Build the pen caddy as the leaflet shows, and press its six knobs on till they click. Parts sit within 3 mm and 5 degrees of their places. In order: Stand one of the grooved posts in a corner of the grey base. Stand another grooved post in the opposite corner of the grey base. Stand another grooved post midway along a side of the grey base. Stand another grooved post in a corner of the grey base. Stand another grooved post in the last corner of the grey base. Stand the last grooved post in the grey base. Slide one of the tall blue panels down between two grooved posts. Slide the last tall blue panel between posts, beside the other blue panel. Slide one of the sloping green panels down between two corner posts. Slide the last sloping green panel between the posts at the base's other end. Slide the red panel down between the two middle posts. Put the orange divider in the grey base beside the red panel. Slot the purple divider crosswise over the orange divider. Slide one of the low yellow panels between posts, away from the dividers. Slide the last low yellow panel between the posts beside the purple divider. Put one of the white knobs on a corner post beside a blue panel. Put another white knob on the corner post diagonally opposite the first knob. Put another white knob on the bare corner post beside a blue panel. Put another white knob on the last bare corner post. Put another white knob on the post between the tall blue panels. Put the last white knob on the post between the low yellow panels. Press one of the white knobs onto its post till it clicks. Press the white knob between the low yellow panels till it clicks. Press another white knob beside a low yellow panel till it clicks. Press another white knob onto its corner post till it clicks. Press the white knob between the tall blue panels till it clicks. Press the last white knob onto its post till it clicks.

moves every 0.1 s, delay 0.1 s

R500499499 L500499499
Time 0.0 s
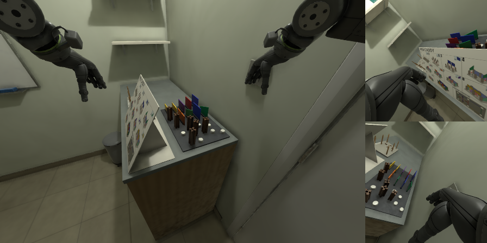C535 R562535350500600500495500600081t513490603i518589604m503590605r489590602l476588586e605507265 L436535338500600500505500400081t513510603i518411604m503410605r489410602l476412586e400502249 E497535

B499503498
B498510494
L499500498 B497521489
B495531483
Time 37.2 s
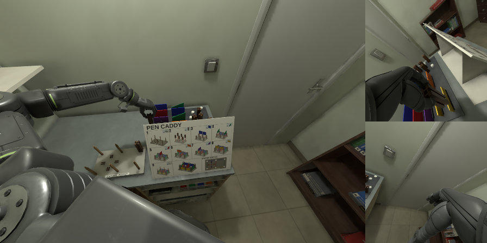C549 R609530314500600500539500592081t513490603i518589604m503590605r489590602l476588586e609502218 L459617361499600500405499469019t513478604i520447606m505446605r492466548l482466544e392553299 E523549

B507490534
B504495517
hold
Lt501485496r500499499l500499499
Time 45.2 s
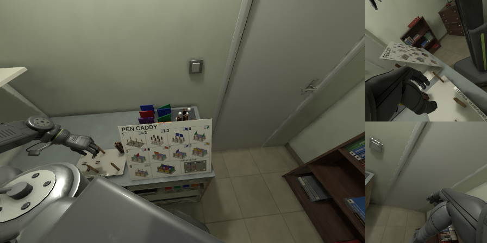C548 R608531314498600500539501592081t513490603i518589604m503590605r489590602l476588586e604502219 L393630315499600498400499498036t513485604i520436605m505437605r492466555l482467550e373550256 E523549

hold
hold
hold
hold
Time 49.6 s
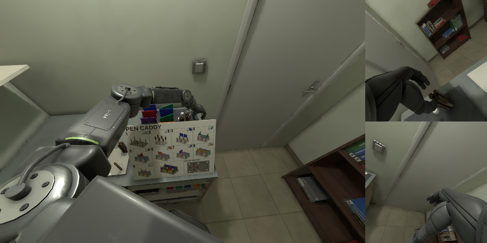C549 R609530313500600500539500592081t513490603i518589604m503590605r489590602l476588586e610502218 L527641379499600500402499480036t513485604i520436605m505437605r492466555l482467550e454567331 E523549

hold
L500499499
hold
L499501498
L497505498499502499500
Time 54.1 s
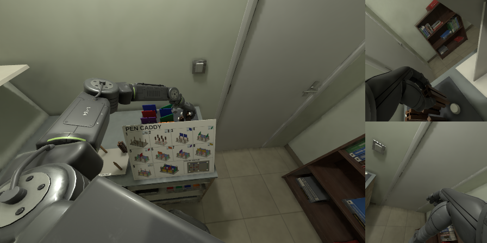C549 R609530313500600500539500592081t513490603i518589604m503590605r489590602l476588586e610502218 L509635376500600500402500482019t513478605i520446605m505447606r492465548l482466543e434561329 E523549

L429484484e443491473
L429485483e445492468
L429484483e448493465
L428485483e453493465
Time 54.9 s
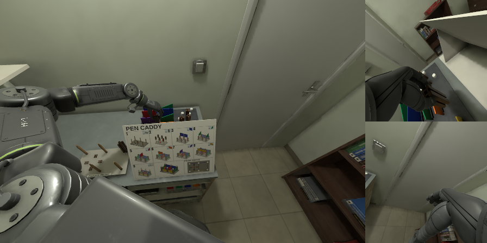C549 R609530314500600500539500592081t513490603i518589604m503590605r489590602l476588586e610502218 L463625366500600500402500482019t513478605i520446605m505447606r492464547l482465543e399555308 E523549

L429484484
L429485484
L429484484
L430484483
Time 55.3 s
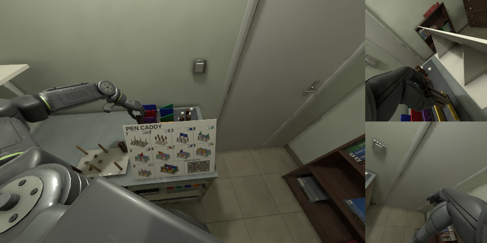C549 R609530314500600500539500592081t513490603i518589604m503590605r489590602l476588586e610502218 L441620362501600500401501483019t513478605i520446605m505447606r492464547l482465543e389555295 E523549

L431484482
L434486478499501501500
L440487473
L447488467500502501500
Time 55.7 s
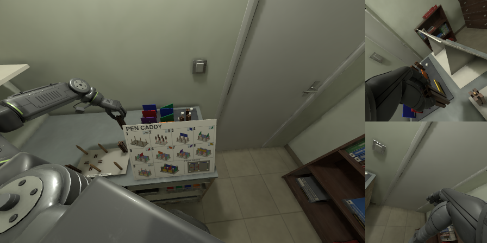C549 R609530314500600500539500592081t513490603i518589604m503590605r489590602l476588586e610502219 L418615356501600500401501483019t513478605i520446605m505447606r492464547l482465543e384555284 E523549

L454490460
L463492452500502500500
Re500499501 L470494445m500509496r500499500e491489452
L479495438499502500500e494479449
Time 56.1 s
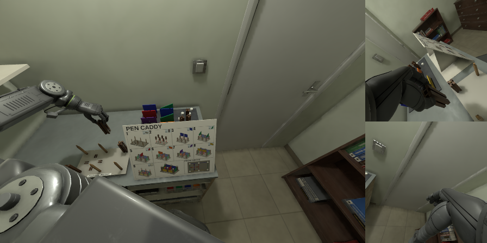C549 R609530314500600500539500592081t513490603i518589604m503590605r489590602l476588586e610502219 L402612345500600500401500485019t513478605i520446605m505447606r492464547l482465543e380555271 E523549

L485497432499503500500e498468446
L489497429499503501500e501471444
L491499429500503501500e505477443
L493505438500503500500
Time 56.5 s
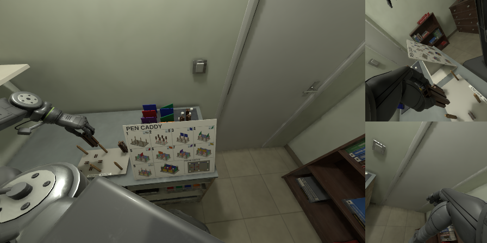C548 R609530314500600500539500592081t513490603i518589604m503590605r489590602l476588586e610502219 L396611324500600500401500487019t513478605i520446605m506447605r492464547l482465543e379547254 E523549

L495514451
L497520469
L499521485
L500516494
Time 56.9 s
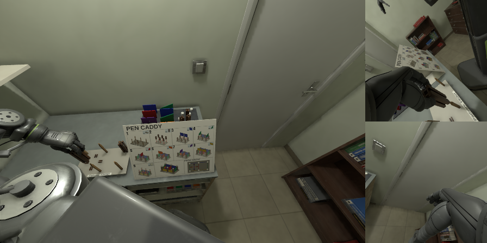C548 R609530314500600500539500592081t513490603i518589604m503590605r489590602l476588586e610502220 L394615308500600500401500490019t513478605i520446605m506447605r492464547l482465543e381545241 E523549

hold
hold
hold
hold
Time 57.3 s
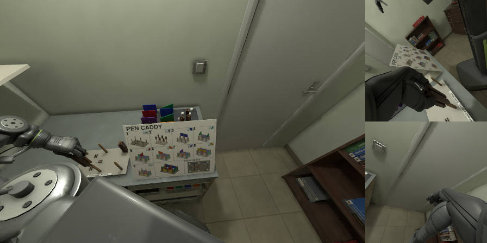C548 R609530314500600500539500592081t513490603i518589604m503590605r489590602l476588586e610502219 L394619306500600500401500490019t513478605i520446605m506447605r492464547l482465543e381545240 E523549

L501501501500501500500
L501503503500502501500
hold
L500502501i499506498m499510495
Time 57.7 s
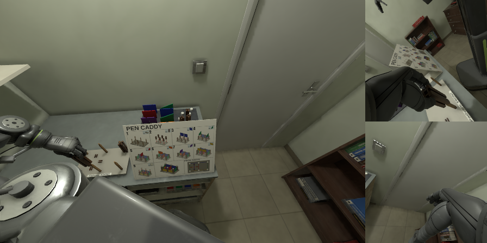C548 R609530314500600500539500592081t513490603i518589604m503590605r489590602l476588586e610502219 L394620307500600500400500491019t513478605i520446605m506447605r492464547l482465543e380546241 E523549

L500504500
L500508499
L501517498
L500526498
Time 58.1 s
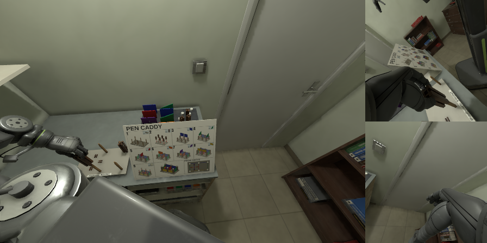C548 R609530314500600500539500592081t513490603i518589604m503590605r489590602l476588586e610502219 L394621307500600500400500492019t513478605i520447605m505447605r492464547l482465543e380546242 E523549

L500535499
L500540499501500500500
L501543499
L501543499
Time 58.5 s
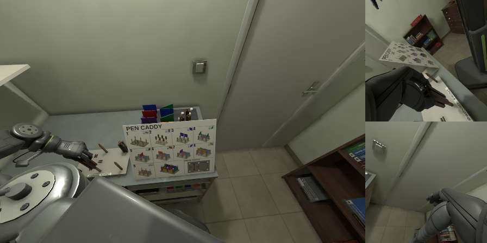C548 R609530314500600500539500592081t513490603i518589604m503590605r489590602l476588586e610502219 L394632307500600500400500492019t513478605i520447605m505447605r492464547l482465543e379550246 E523549

L500536498
L500526498
L500515498
hold
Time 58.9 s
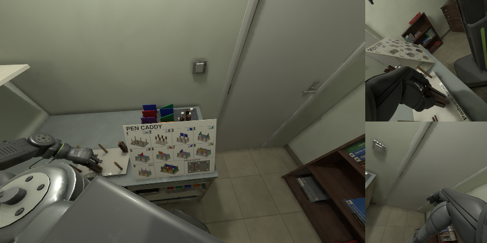C548 R609530314500600500539500592081t513490603i518589604m503590605r489590602l476588586e610502219 L394644307500600500400500492019t513478605i520446605m505447605r492464547l482465543e379555251 E523549

hold
hold
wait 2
Lt501488497i499504499m499507497
L500499498t500496499i500501500m500502499
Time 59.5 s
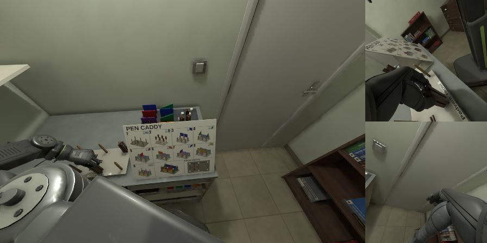C548 R609530314500600500539500592081t513490603i518589604m503590605r489590602l476588586e610502219 L394646307500600500400500492019t513478605i520446605m505447605r492464547l482465543e379555252 E523549

Lt500501500i500499500m500499500
L500497499t500501500i500499500
L500489499t500502500i500498500m500499500
L501478500t500502500i500498500m500498500
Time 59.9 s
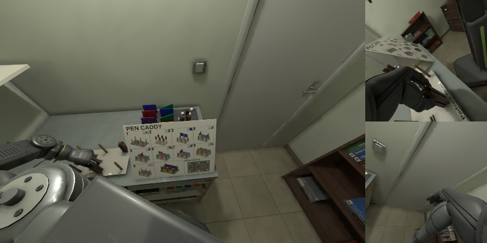C548 R609530314500600500539500592081t513490603i518589604m503590605r489590602l476588586e610502219 L394646307500600500400500492022t513480605i520445605m505445605r492464547l482465543e379555251 E523549

L502466503500498500500t500505500i500495500m500494500r500501501l500500501
L504460510500496500500t500506500i500493500m500492500r500500503
L507466525500490500500t500504500r500501504l501502504
L511477541500484500500r500503504l501502505
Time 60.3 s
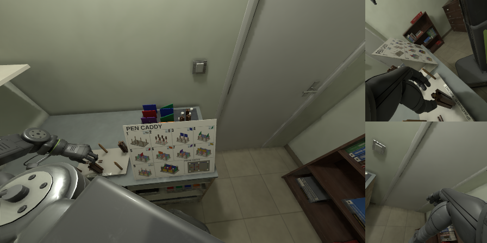C548 R609530314500600500539500592081t513490603i518589604m503590605r489590602l476588586e610502219 L395635309499600500401499489033t513485605i520439605m505439605r492464549l481465544e379552248 E523549

L514489554500479499500r500502505
L516496561500477499500r500500503
L517498564500476500500r500499503l500500501
L517499565501475500500r500500502l500500501
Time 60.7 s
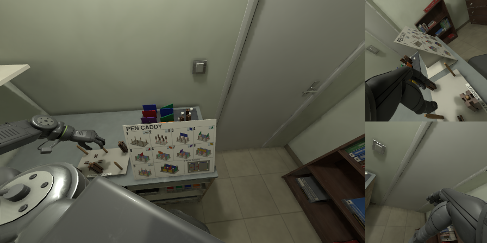C548 R609530314500600500539500592081t513490603i518589604m503590605r489590602l476588586e610502219 L399631326500600499406500467036t513486605i520437605m505437605r492466554l482467548e379551256 E523549

L517499564501475500500t500499500l500500501
L518499564501475500500l500500501
L518499563501475500500l500500501
L520499561501475500500
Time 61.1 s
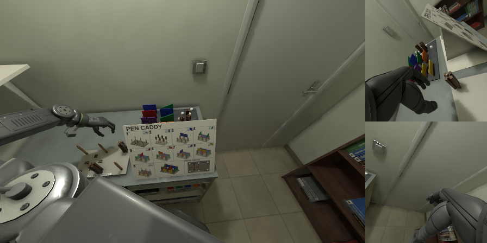C548 R609530314500600500539500592081t513490603i518589604m503590605r489590602l476588586e610502219 L404631347500600499418499443036t513485605i520437605m505437605r492466555l482467549e380553269 E523549

L524500557501475501500
L528500553501475501500
L532500548502475501500
L536500543502476500500
